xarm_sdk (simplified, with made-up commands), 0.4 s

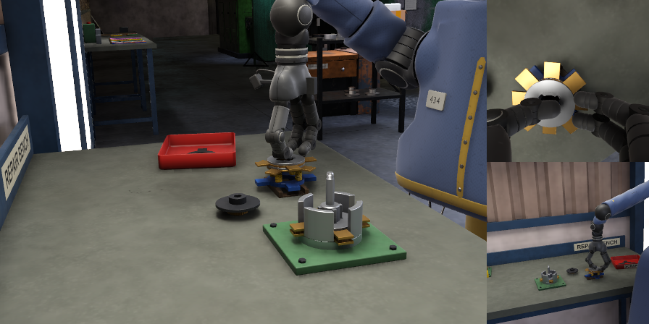R 588 0 58, 1 0 -100, -87 -49 -1, 15, tips 0 -21 159, 15 17 161, -15 17 160. Base. Camera 1172 902 347, -45 -85 -27, -88 48 -4
arm.set_servo_cartesian([588.2, 0.4, 58.1, -179.6, -0.2, -60.7])
arm.set_gripper_position(86)
arm.move_thumb(0.0, -21.1, 158.8)
arm.move_index(15.2, 16.7, 160.7)
arm.move_middle(-15.2, 16.8, 160.5)
base.move(0.0, 0.0, 0.0)

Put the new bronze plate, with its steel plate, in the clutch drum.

arm.set_servo_cartesian([588.2, 0.4, 58.3, -179.6, -0.2, -60.7])
arm.set_gripper_position(139)
arm.move_thumb(0.0, -23.9, 158.9)
arm.move_index(15.2, 22.5, 159.7)
arm.move_middle(-15.2, 21.9, 160.5)
base.move(0.0, -0.1, 0.0)
